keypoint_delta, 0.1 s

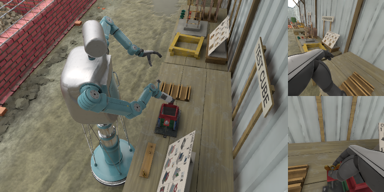R 184 1267 1128, 42 78 46, 73 1 -68, 9, tips 16 29 125, 16 61 126, 7 45 63. L 78 1146 1449, 63 64 -44, -57 0 -82, 96, tips 15 26 115, 21 -119 116, 4 -120 117. Base. Camera 1421, -2 73 68, 100 2 0

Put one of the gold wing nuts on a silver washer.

R500507500506500494494500506t501507499i501494498m500500500 L500500500t501501500i500500500m500500500 B500500500
